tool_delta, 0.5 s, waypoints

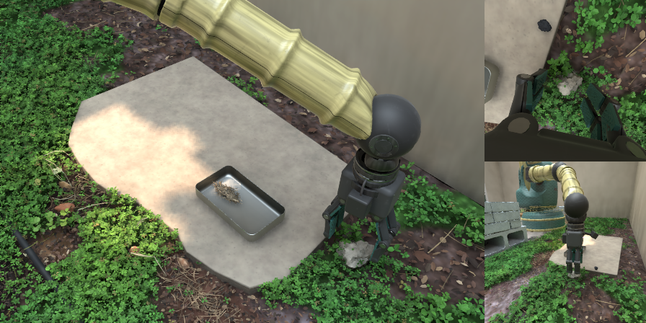R 196 655 508, 0 100 0, 81 0 -58, 72. Camera 721, 1 69 72, 100 -1 0

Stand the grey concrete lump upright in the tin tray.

R501502538499501504500
